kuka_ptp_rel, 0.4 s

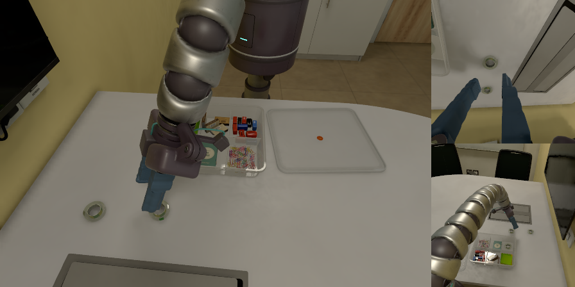R joints -32 30 -2 5 -20 18 65, 747 388 88, 42 -3 -90, 30 95 11, 61. Torso joints 261. Camera 807 678 550, -42 -53 -73, -77 64 -1

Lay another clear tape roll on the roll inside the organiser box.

PTP_REL {A1 0.06, A2 1.75, A3 -0.01, A4 -1.21, A5 -0.57, A6 -0.11, A7 0.25}
